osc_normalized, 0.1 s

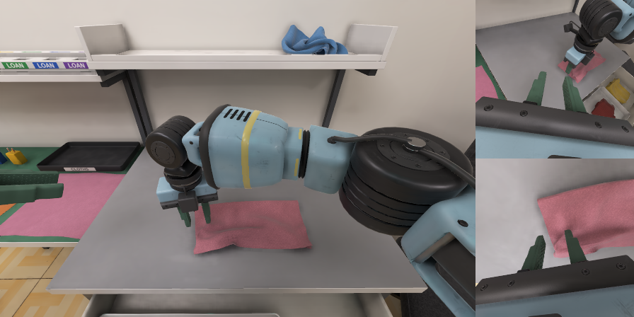R 530 92 157, 0 -7 -100, 17 -98 6, 35. L 461 284 332, 61 -61 -51, -70 -71 0, 30. Base. Head 0 36. Camera 245 0 537, 81 0 -59, 0 -100 0

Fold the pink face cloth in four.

[0.000, 0.006, -0.016, 0.000, 0.000, 0.000, 0.37, 0.000, 0.000, 0.000, 0.000, 0.000, 0.000, 0.45, 0.000, 0.000, 0.000, 0.000, 0.000]
